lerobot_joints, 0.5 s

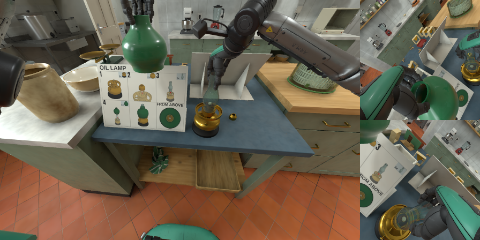R joints 94 35 -65 98 -119 89 -132, 567 -75 251, 1 0 -100, 99 17 1, 50, tips 15 15 124, 21 79 125, 4 79 125, -12 80 122, -27 81 109. L joints 107 31 -47 74 74 -102 12, 569 159 432, 0 -1 -100, -89 45 0, 47, tips 15 -18 124, 22 -79 125, 3 -81 125, -13 -72 121, -27 -75 109. Torso joints 243. Base. Head 5 37. Camera 142 8 458, 71 7 -70, 9 -100 -1
{"right_j1.pos": 93.9, "right_j2.pos": 34.6, "right_j3.pos": -65.4, "right_j4.pos": 98.4, "right_j5.pos": -118.7, "right_j6.pos": 88.6, "right_j7.pos": -131.9, "right_grip.pos": 52, "right_thumb_x.pos": 15.2, "right_thumb_y.pos": 14.5, "right_thumb_z.pos": 124.1, "right_index_x.pos": 21.0, "right_index_y.pos": 79.1, "right_index_z.pos": 125.2, "right_middle_x.pos": 4.1, "right_middle_y.pos": 79.0, "right_middle_z.pos": 124.9, "right_ring_x.pos": -12.4, "right_ring_y.pos": 80.0, "right_ring_z.pos": 121.7, "right_little_x.pos": -27.4, "right_little_y.pos": 81.0, "right_little_z.pos": 108.8, "left_j1.pos": 107.0, "left_j2.pos": 30.9, "left_j3.pos": -47.3, "left_j4.pos": 73.6, "left_j5.pos": 74.5, "left_j6.pos": -101.7, "left_j7.pos": 11.6, "left_grip.pos": 49, "left_thumb_x.pos": 15.3, "left_thumb_y.pos": -17.8, "left_thumb_z.pos": 124.1, "left_index_x.pos": 21.8, "left_index_y.pos": -79.1, "left_index_z.pos": 125.3, "left_middle_x.pos": 2.7, "left_middle_y.pos": -80.7, "left_middle_z.pos": 125.4, "left_ring_x.pos": -13.0, "left_ring_y.pos": -71.8, "left_ring_z.pos": 121.4, "left_little_x.pos": -27.5, "left_little_y.pos": -75.2, "left_little_z.pos": 109.1, "t1.pos": 242.7, "forward.pos": 0.0, "left.pos": 0.0, "turn_left.pos": 0.0, "pan.pos": 5.1, "tilt.pos": 36.8}

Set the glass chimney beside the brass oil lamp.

{"right_j1.pos": 92.7, "right_j2.pos": 35.2, "right_j3.pos": -66.0, "right_j4.pos": 99.4, "right_j5.pos": -119.5, "right_j6.pos": 87.6, "right_j7.pos": -131.3, "right_grip.pos": 35, "right_thumb_x.pos": 15.4, "right_thumb_y.pos": 22.2, "right_thumb_z.pos": 124.1, "right_index_x.pos": 20.9, "right_index_y.pos": 68.9, "right_index_z.pos": 125.2, "right_middle_x.pos": 4.1, "right_middle_y.pos": 71.5, "right_middle_z.pos": 124.9, "right_ring_x.pos": -12.4, "right_ring_y.pos": 69.9, "right_ring_z.pos": 121.8, "right_little_x.pos": -27.5, "right_little_y.pos": 68.3, "right_little_z.pos": 108.8, "left_j1.pos": 107.2, "left_j2.pos": 30.9, "left_j3.pos": -47.3, "left_j4.pos": 73.5, "left_j5.pos": 74.5, "left_j6.pos": -101.7, "left_j7.pos": 11.6, "left_grip.pos": 33, "left_thumb_x.pos": 18.4, "left_thumb_y.pos": -57.1, "left_thumb_z.pos": 110.0, "left_index_x.pos": 20.1, "left_index_y.pos": -54.3, "left_index_z.pos": 119.5, "left_middle_x.pos": 4.5, "left_middle_y.pos": -63.7, "left_middle_z.pos": 121.4, "left_ring_x.pos": -12.6, "left_ring_y.pos": -69.4, "left_ring_z.pos": 120.8, "left_little_x.pos": -27.4, "left_little_y.pos": -75.0, "left_little_z.pos": 109.1, "t1.pos": 242.9, "forward.pos": 0.0, "left.pos": 0.0, "turn_left.pos": 0.0, "pan.pos": 5.1, "tilt.pos": 36.8}
